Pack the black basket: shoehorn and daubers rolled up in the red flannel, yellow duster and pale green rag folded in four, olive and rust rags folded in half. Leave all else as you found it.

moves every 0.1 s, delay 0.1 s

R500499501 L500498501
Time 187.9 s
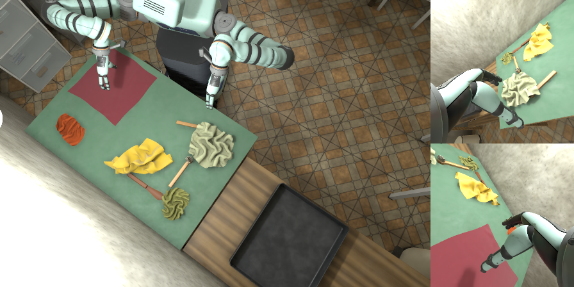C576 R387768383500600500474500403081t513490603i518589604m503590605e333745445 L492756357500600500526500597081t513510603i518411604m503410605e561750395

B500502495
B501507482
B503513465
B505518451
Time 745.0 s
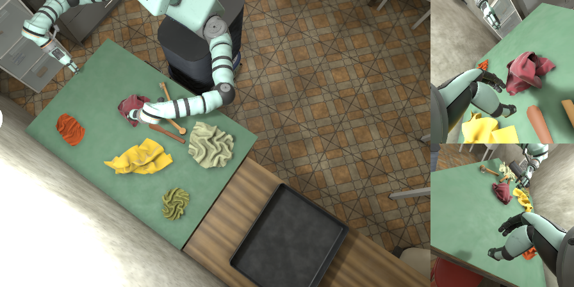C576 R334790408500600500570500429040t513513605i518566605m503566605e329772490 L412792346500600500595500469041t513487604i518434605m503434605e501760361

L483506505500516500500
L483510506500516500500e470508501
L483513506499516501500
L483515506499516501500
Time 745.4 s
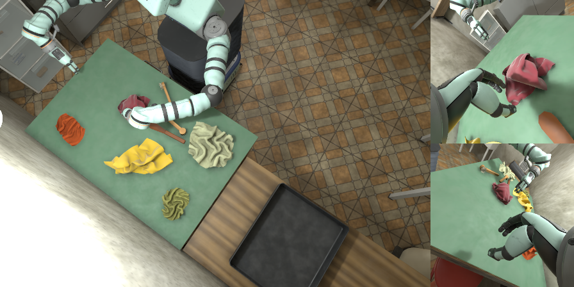C576 R334790408500600500570500429040t513513605i518566605m503566605e329772490 L404797348500600500584500446041t513487604i518434605m503434605e489763361

L486518506500514500500
L489519505500512500500
L494518504499507500500
L498517502
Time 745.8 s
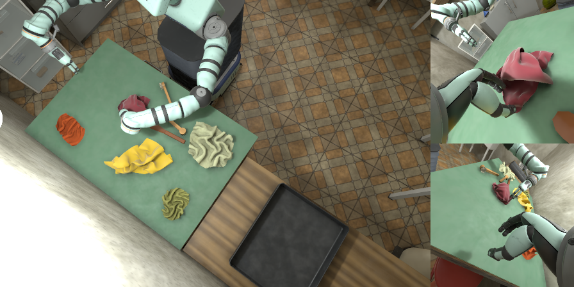C576 R334790408500600500570500429040t513513605i518566605m503566605e329772490 L399806350500600500573500432041t513487604i518434605m503434605e480769363

L501513501
L501509501
L501504501
L501501501500500500500
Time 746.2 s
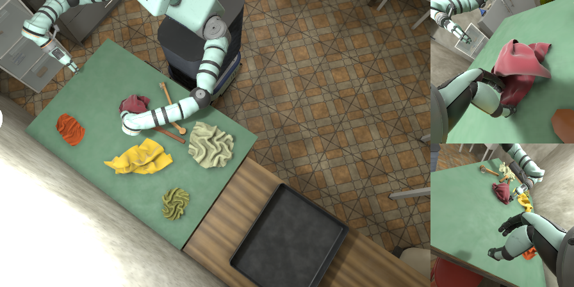C576 R334790408500600500570500429040t513513605i518566605m503566605e329772490 L398810350500600499573500432040t513487604i518434605m503435605e480771362

hold
Lm500499501
Lt500497501i500503501m500502501
L501500501t500495500i500505500m500504500
L500501502
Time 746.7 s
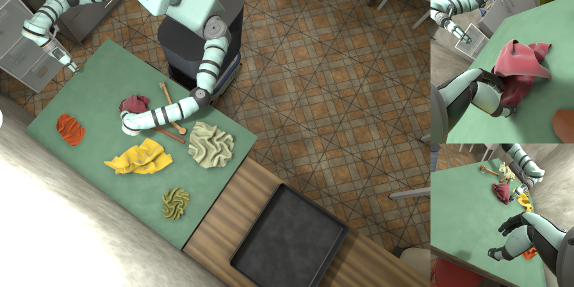C576 R334790409500600500570500429040t513513605i518566605m503566605e329772490 L398810350500600500573500432038t512486605i518436606m503437605e480771363

L499501502t500495500i500506500m500505500
L499501502t500495500i500505500
L499501503i500505500m500504501
L499501503t500495500i500506500m500504500
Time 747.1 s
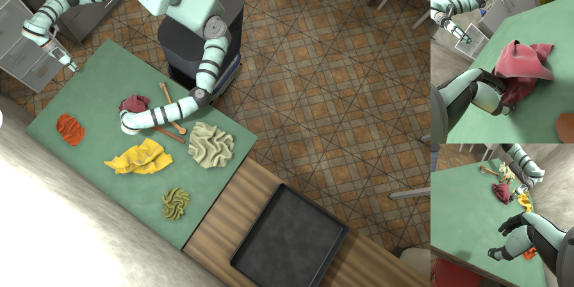C576 R334790409500600500570500429040t513513605i518566605m503566605e329772490 L397810351500600499573500432029t512483605i518441605m503442605e479771363

L499501502t500495500i500506500m500504500
L499501502t501494500i500506500m500505500
L499501503t501494500i500506500
Lt500494499i500507499m500504500
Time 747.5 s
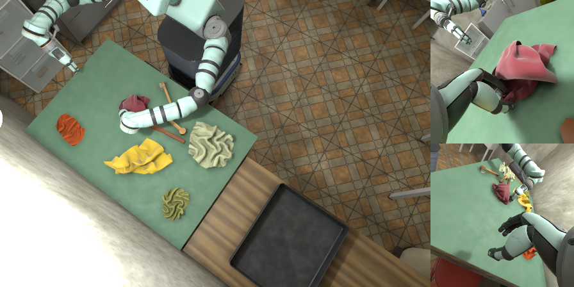C576 R334790409500600500570500429040t513513605i518566605m503566605e329772490 L396810352500600500573500432019t512479605i518447606m503447605e478771363

L500501501t500494499i500507499m500505500
L501501501t500494500i500506500
Li500505500m500504500
Lt500495500i500505500m500504500
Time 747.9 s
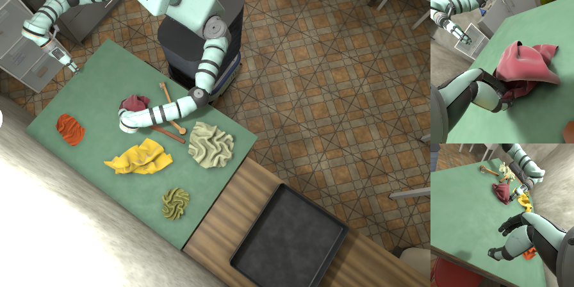C576 R334790409500600500570500429040t513513605i518566605m503566605e329772490 L396810353500600499573500432008t512474605i518453606m503452605e478771363

Lt500494500i500506499m500505500
Lt500493500i500506499
Lt501493499i500506498m500505500
Lt501497499m500505500
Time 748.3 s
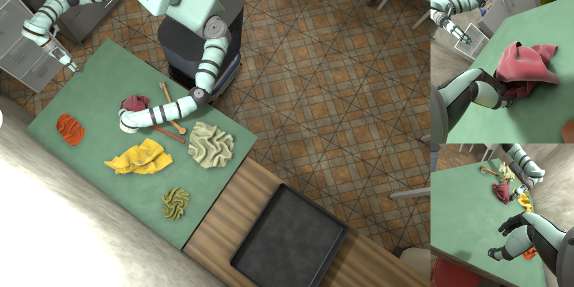C576 R334790408500600500570500429040t513513605i518566605m503566605e329772490 L396810352500600499573499432001t512471606i518459605m503457605e478771363

Lm500505500
Lt501488497i499503499m500501499
L501499501t503475490i498511495m501504496
Lt505464482i497518490m501508494
